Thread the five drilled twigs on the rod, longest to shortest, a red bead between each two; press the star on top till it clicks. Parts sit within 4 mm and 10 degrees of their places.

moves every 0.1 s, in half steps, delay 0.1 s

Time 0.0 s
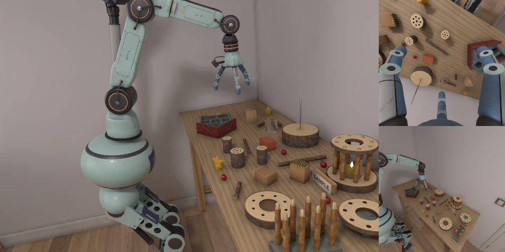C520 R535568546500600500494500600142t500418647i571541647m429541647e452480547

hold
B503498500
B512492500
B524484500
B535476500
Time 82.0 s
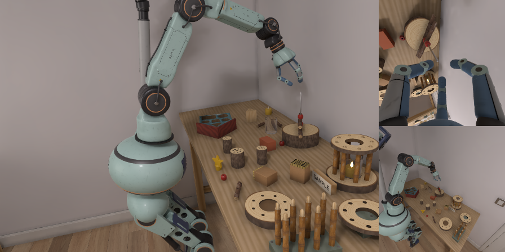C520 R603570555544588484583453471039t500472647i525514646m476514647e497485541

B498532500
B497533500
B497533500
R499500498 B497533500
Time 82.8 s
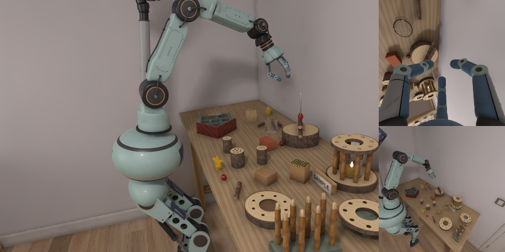C520 R600570582544588484584453471039t500472647i525514646m476514647e494485567

B499511500
hold
hold
hold
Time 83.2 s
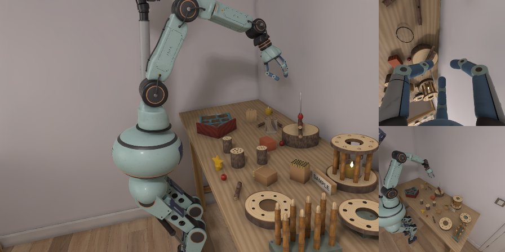C520 R599570584544588484583453471039t500472647i525514646m476514647e493485570

hold
hold
R501512504501498502500
R502528506504494505500
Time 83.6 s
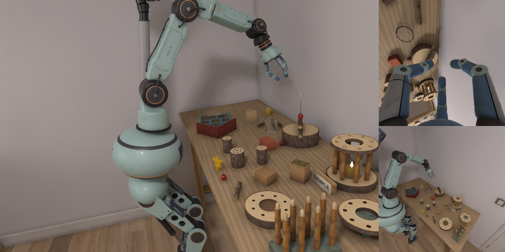C520 R599571584544589485584454471039t500472647i525514646m476514647e494485570

R504554513505490511500
R506578519505484515500
R507592523504480520500
R505598525505478524500
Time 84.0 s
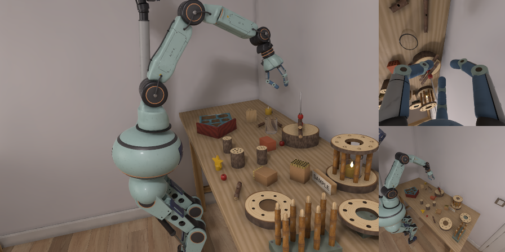C520 R600587589535593492591464480039t500472647i524514646m476514647e502491572

R505600525505476525500
R507596525505476525500
R507600525504476526500
R507600525501476525500
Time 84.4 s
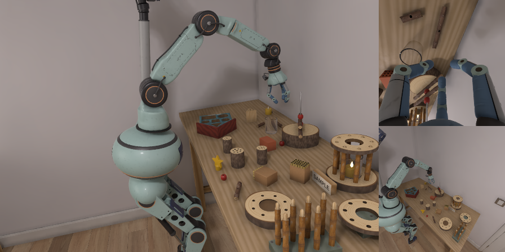C520 R601609594516599499599484496039t500472647i524514646m476514647e517505575

R505596525500478521500
R505586524499480519500
R505562517500486513500
R503538510500492508500
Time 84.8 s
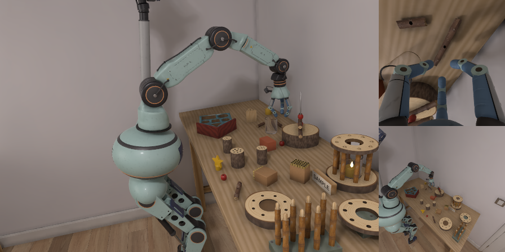C520 R602627599502600500599498511039t500472647i524514646m476514647e528521578

R499516504
hold
hold
hold
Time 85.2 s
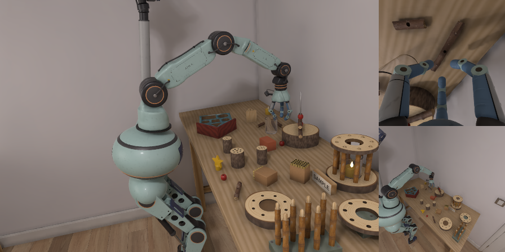C520 R601629600500600500599500512039t500472647i524514646m476514647e529524579

hold
R498508499500498500500
R496518499
R496528499500498500500
R498536499
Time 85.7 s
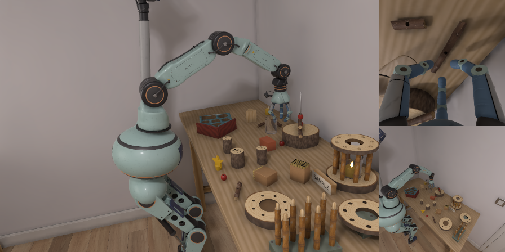C520 R601633600500600500599500513039t500472647i524514646m476514647e529525579

R499532498
R500522500
R500516500
R500514500
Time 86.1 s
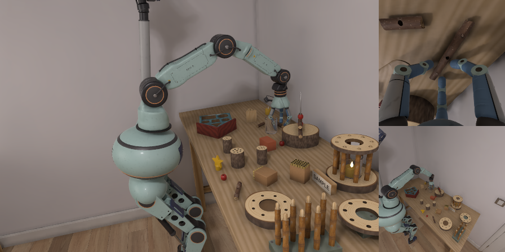C520 R601638600500600500599500513039t500472647i524514646m476514647e531528579

hold
hold
Ri499500500
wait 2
R498500501m499500500
R496496501m499500501
R497496503
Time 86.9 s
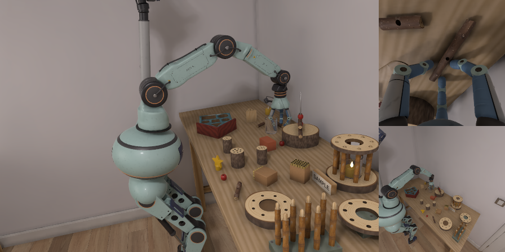C520 R601638600500600500599500513039t500472646i524514646m476514646e530528579

hold
hold
Rm501500499
Rt500509500i496498500m505498499
Rt500514501
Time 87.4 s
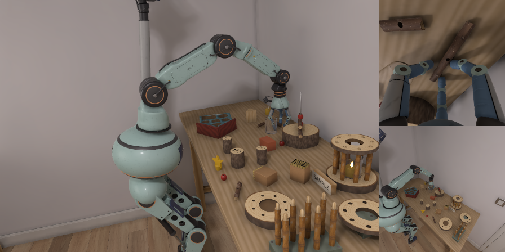C520 R600638600500600500599500513038t500473646i523514646m476514647e530527579

Rt500514500m503498500
hold
Rt500510498i499498500m501498500
Rt500512496i498496500m502496500
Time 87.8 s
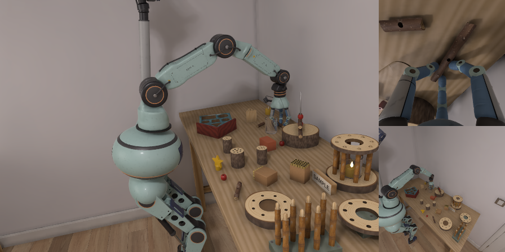C520 R600638600500600500599500513027t500485648i520513647m479513647e530527579

Rt500515495i498494500m503494500
Rt500515493i497491499m504491499
Rt500516491i496489497m504489497
Rt500516489i496486496m505486495
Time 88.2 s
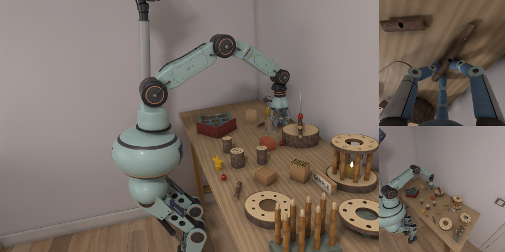C520 R600638600500600500599500513025t500487648i520514648m480514648e530527579

hold
hold
hold
R500486500
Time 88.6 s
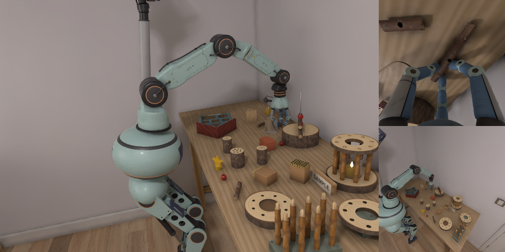C520 R600638600500600500599500513025t500486647i520513647m480513647e530527579

R499470498
R499444498
R501420496
R500402487
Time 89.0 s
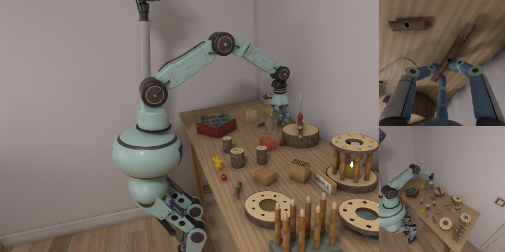C520 R600629599500600500599500513025t500486647i520512647m480513647e527521578

R501396477
R504398465500504500500
R508404456500508500500
R508408443500514500500
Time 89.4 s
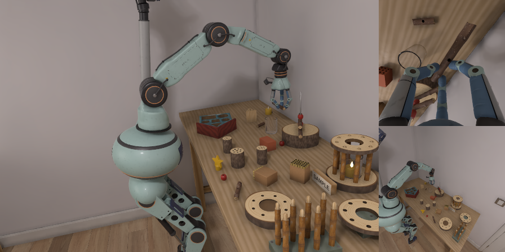C520 R601607594501600500599499511025t500486647i520512647m480513647e521510573

R508416435499520502500
R509422424499522502500
R511428417500522500500
R512436413500520500500
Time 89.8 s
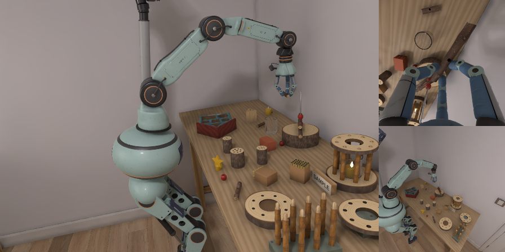C520 R603589578500600500600500497025t500486647i520512647m480513647e519505566

R512438413500520500500
R513440411498520501500
R511440411498520501500
R511442411500520500500
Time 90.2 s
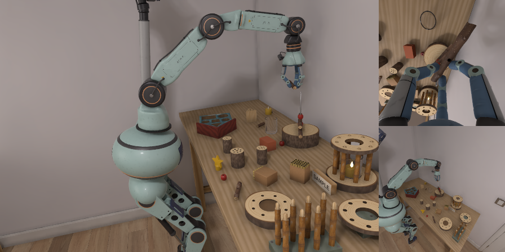C520 R606575559500600500598500482025t500486647i520512647m480513647e519505558

R512450413500520500500
R509486426498518501500
R509526445498512501500
R504538472500506500500
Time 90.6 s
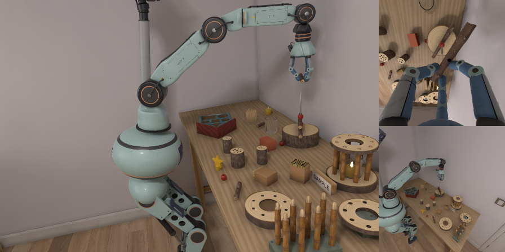C520 R608568542500600500595500468025t500486647i520512647m480513647e522510551

R502532491
R500516500
hold
hold
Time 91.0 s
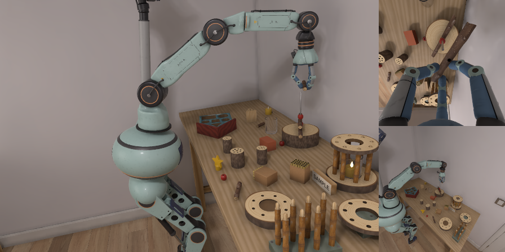C520 R608574539500600500594500466025t500486647i520512647m480513647e522510550

hold
hold
R492504502
R487508506
R485512506
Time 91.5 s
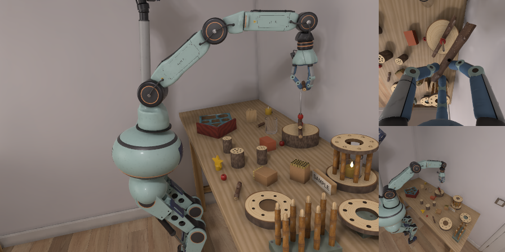C520 R607575540500600500594500466025t500486647i520512647m480513647e520508551

R487516506
R493518504
R496520501
R500518500
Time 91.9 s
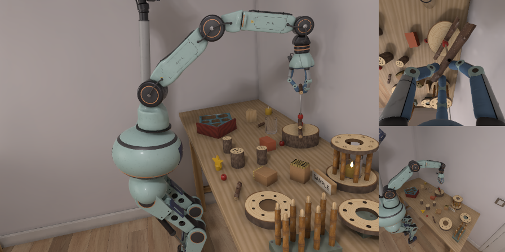C520 R605579541500600500594500467025t500486647i520512647m480513647e519506551

R500514500
R500508500
R500504500
hold
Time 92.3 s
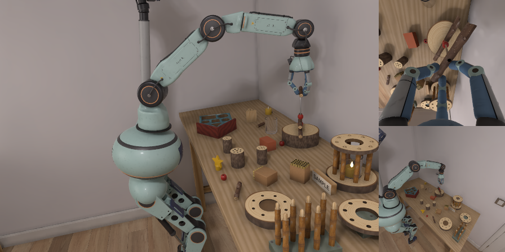C520 R605581541500600500594500466025t500486647i520512647m480513647e519507551

hold
hold
R500510500
R500522500
R500540500
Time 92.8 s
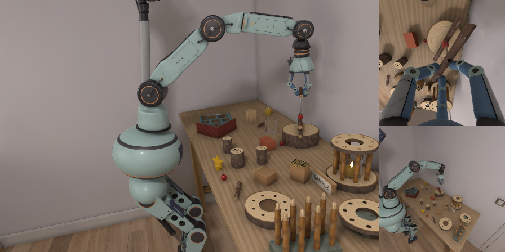C520 R605583541500600500594500466025t500486647i520512647m480513647e520507551

R500554500
R500564500
R500566500
R500556500
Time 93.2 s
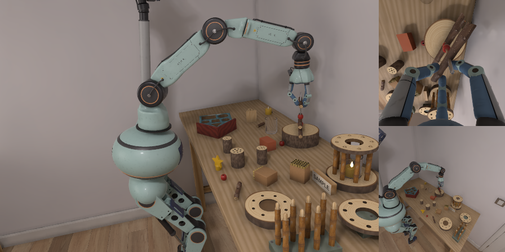C520 R605596541500600500594500467025t500486647i520512647m480513647e522510551

R500546500
R500530500
R498520501
R500510500
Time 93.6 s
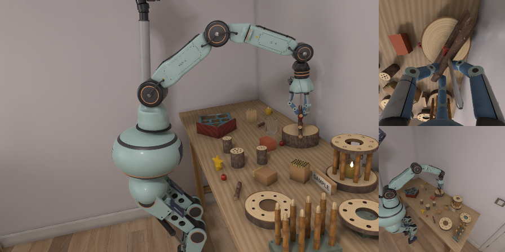C520 R605604541500600500594500467025t500486647i520512647m480512647e523512551

hold
R500500500
hold
Rt500502500i500499500m500499500
Rt500501500
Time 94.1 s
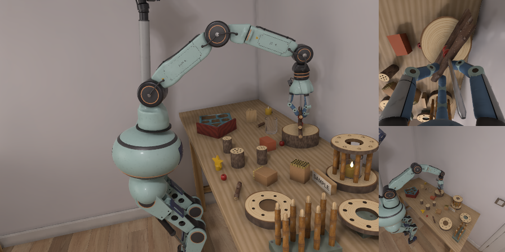C520 R605604541500600500594500467025t500486647i520513648m480513647e524512551

Rt500499500i501500500m499500500
Rt500498499i503501500m497501500
Rt500496499i505502500m495502500
Rt500487499i508504499m492504499
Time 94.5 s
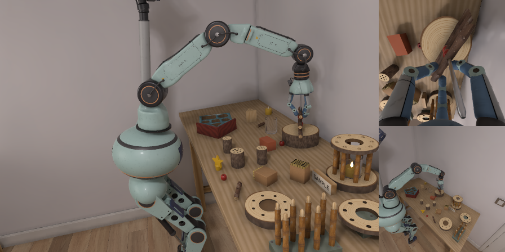C520 R605604541500600500594500467031t500482647i523514648m478514647e524512551

Rt500489499i505502499m495502499
Rt500494499i499499499m501499499
R500494500t500499500
R500482500i497498500
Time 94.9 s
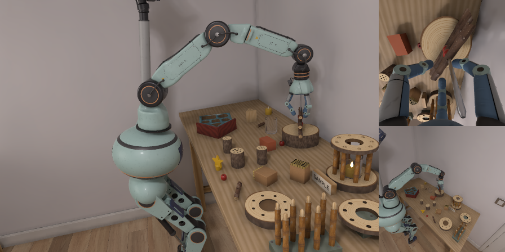C520 R605604541500600500594500467042t500472646i525515647m475515646e523512551

R500462500
R500438500
R500416500m500499500
R500402500
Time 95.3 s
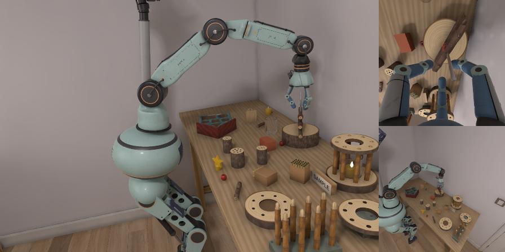C520 R605591541500600500594500467040t500472647i524514647m476514646e521508551

R491408492
R476436476500502500500
R458472456
R444510439500502500500
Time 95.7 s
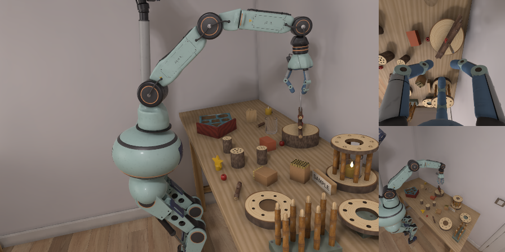C520 R600577536501600500594499466039t500472647i524514647m476514646e515502550

R436538431501504502500
R434548432499504502500
R431548435498504501500
R427546438500504500500
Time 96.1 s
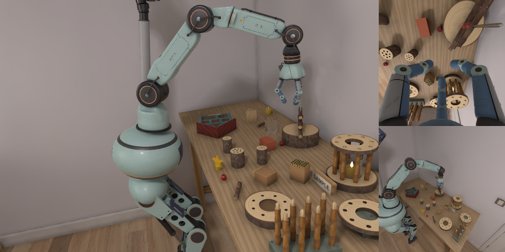C520 R586586521500600500593500463039t500472647i524514647m476514646e507495545

R424548441500504500500
R425548443
R423548446498502501500
R421546451498504501500
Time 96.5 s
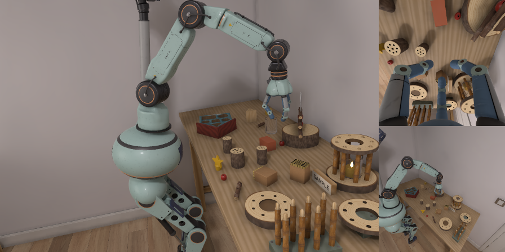C520 R569597508501600500592499461039t500472647i524514647m476514646e500491541

R419546453
R418546456501504502500
R417548458501504502500
R415548460498504501500
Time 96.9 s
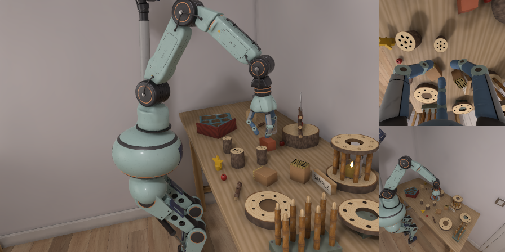C520 R551607498500600501591500459039t500472647i524514647m476514646e496489537

R412548464498504501500
R411546468
R410546470501502502500
R408546471501504502500
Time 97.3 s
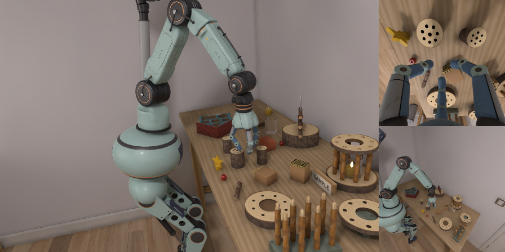C520 R532617491500600500590500457039t500472647i524514647m476514646e492488531

R411546474498504501500
R417542479
R433532484498502501500
R455522490
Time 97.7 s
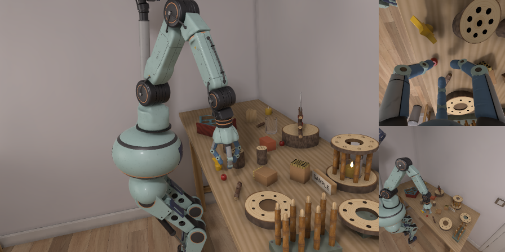C520 R514626486501600500589499455039t500472647i524514647m476514646e489489525

R475512495
R489506497501500502500
hold
R502500499
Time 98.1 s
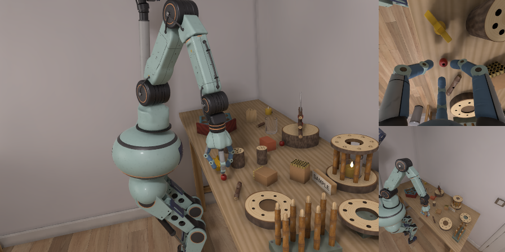C520 R511628485500600500589500455039t500472647i524514647m476514646e489490523

hold
hold
hold
R503510497
R505522496
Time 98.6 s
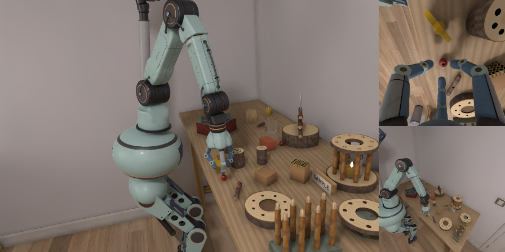C520 R511628485500600500589500455039t500472647i524514647m476514646e490491523

R505534496
R504540499
R502534499
R500522500
